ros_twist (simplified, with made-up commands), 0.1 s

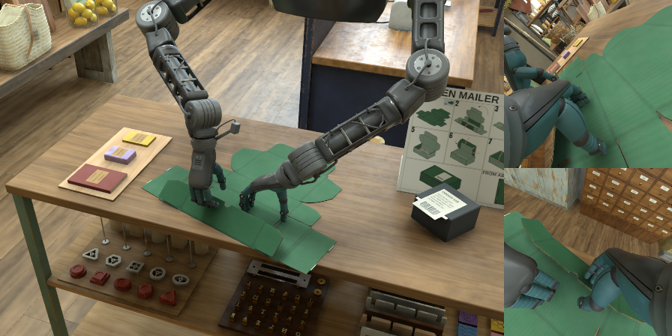R 539 -144 897, -34 22 -91, 92 -10 -37, 37, tips 15 19 124, 21 73 125, 4 69 123, -13 74 121. L 511 -22 856, 10 -4 -99, 24 97 -1, 85, tips 19 5 124, 23 -96 125, 4 -94 125, -12 -96 122. Base. Camera 1600 309 1776, -78 -26 -57, -33 94 1

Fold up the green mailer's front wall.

right_twist: {linear: {x: -0.003, y: 0.003, z: -0.029}, angular: {x: 0.00, y: 0.00, z: 0.00}}
right_gripper: {position: 0.044}
right_thumb: {thumb_x: 0.000, thumb_y: 0.000, thumb_z: 0.000}
right_index: {index_x: 0.000, index_y: 0.000, index_z: 0.000}
right_middle: {middle_x: 0.000, middle_y: 0.010, middle_z: 0.010}
right_ring: {ring_x: 0.000, ring_y: 0.000, ring_z: 0.000}
left_twist: {linear: {x: 0.000, y: 0.000, z: 0.000}, angular: {x: 0.00, y: 0.00, z: 0.00}}
left_gripper: {position: 0.071}
left_thumb: {thumb_x: 0.000, thumb_y: 0.000, thumb_z: 0.000}
left_index: {index_x: 0.000, index_y: 0.000, index_z: 0.000}
left_middle: {middle_x: 0.000, middle_y: 0.000, middle_z: 0.000}
left_ring: {ring_x: 0.000, ring_y: 0.000, ring_z: 0.000}
cmd_vel: {linear: {x: 0.000, y: 0.000}, angular: {z: 0.00}}
